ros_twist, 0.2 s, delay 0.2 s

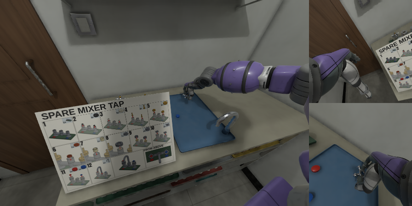R 560 -446 72, 0 0 -100, 98 -22 0, 10, tips 18 29 107, 18 63 108, 6 45 63, -10 43 56. L 401 291 319, 0 0 -100, -100 0 0, 96, tips 15 12 123, 21 -106 124, 4 -106 125, -13 -107 122. Base. Head -24 41. Camera 159 -35 485, 69 -31 -66, -41 -91 0

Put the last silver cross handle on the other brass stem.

right_twist: {linear: {x: 0.062, y: 0.219, z: 0.082}, angular: {x: 0.03, y: -0.01, z: 0.56}}
right_gripper: {position: 0.000}
right_thumb: {thumb_x: 0.000, thumb_y: 0.000, thumb_z: 0.000}
right_index: {index_x: 0.000, index_y: 0.000, index_z: 0.000}
right_middle: {middle_x: 0.000, middle_y: 0.000, middle_z: 0.000}
right_ring: {ring_x: 0.000, ring_y: 0.000, ring_z: 0.000}
left_twist: {linear: {x: 0.000, y: 0.000, z: 0.000}, angular: {x: 0.00, y: 0.00, z: 0.00}}
left_gripper: {position: 0.096}
left_thumb: {thumb_x: 0.000, thumb_y: 0.000, thumb_z: 0.000}
left_index: {index_x: 0.000, index_y: 0.000, index_z: 0.000}
left_middle: {middle_x: 0.000, middle_y: 0.000, middle_z: 0.000}
left_ring: {ring_x: 0.000, ring_y: 0.000, ring_z: 0.000}
cmd_vel: {linear: {x: 0.000, y: 0.000}, angular: {z: 0.00}}
head: {pan: 0.00, tilt: 0.00}
